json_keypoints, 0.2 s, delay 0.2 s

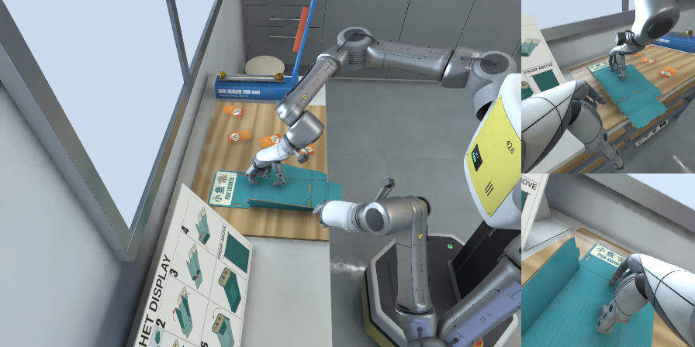R 691 -56 19, 3 20 -98, 100 -4 2, 27, tips 15 21 122, 17 81 123, 7 47 80, -11 43 72. L 486 88 77, -14 -40 -91, -98 21 5, 73, tips 9 10 133, 16 -112 134, 7 -47 81, -11 -43 71. Base. Camera 623 670 932, 7 -64 -76, -100 -8 -3
{"right": {"points": [687.5, -80.0, 136.5, 667.4, -54.8, 18.5, 714.7, -56.9, 19.5], "thumb": [14.8, 20.6, 122.0], "index": [16.5, 81.3, 123.5], "middle": [6.7, 47.0, 80.2], "ring": [-10.9, 43.0, 71.7]}, "left": {"points": [502.8, 135.5, 185.4, 440.8, 97.8, 79.0, 531.8, 77.8, 74.0], "thumb": [8.8, 10.0, 133.0], "index": [16.1, -111.9, 134.3], "middle": [6.6, -47.0, 80.5], "ring": [-10.7, -43.4, 71.2]}, "base": [0.0, 0.0, 0.000]}

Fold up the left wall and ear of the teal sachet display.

{"right": {"points": [686.4, -82.3, 127.5, 666.0, -56.1, 9.5, 715.9, -58.3, 11.0], "thumb": [13.8, 18.1, 124.3], "index": [16.6, 81.5, 123.5], "middle": [6.7, 47.0, 79.9], "ring": [-11.0, 43.0, 71.8]}, "left": {"points": [476.2, 105.9, 149.9, 412.8, 72.2, 43.1, 503.2, 51.4, 36.5], "thumb": [8.7, 10.1, 133.3], "middle": [6.6, -47.0, 80.8], "ring": [-10.7, -43.5, 71.6]}, "base": [-0.1, 0.0, 0.000]}
